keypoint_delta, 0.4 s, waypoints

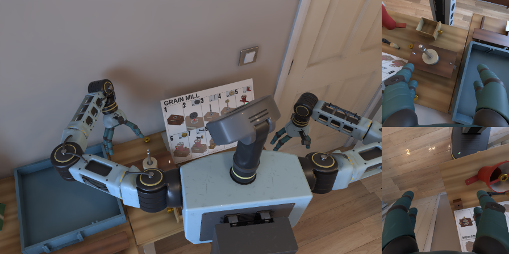R 409 1063 799, 0 100 0, -99 0 -13, 112, tips 19 -66 131, 19 66 131, -19 66 131, -19 -66 131. L -233 1035 779, 31 86 -40, -79 1 -61, 112, tips 19 66 131, 19 -65 131, -19 -66 131, -19 66 131. Base. Camera 1274, 1 77 64, 100 -2 0

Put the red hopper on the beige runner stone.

R500500499500501501500501501i500500500r500500500 L623505522407510567461510425t500500500i500500500m500500500r500500500 B500500500
